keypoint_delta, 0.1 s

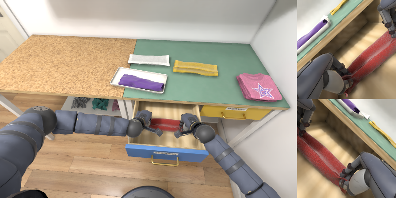R 184 704 365, -6 99 14, -12 -14 98, 3, tips 16 29 124, 23 47 125, 5 47 126, -12 47 121, -27 49 110. L -2 704 380, 7 99 12, -29 13 -95, 3, tips 16 -34 124, 20 -52 126, 3 -51 126, -13 -47 121, -28 -49 109. Base. Head 5 52. Camera 1402, 0 79 62, 100 0 0

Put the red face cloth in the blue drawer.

R498507493502500496503502487t500519494i497489495m500494497r500500500l500500500 L500507492499500498496502489t501478492i499514494m501507497r500499500 B500500500
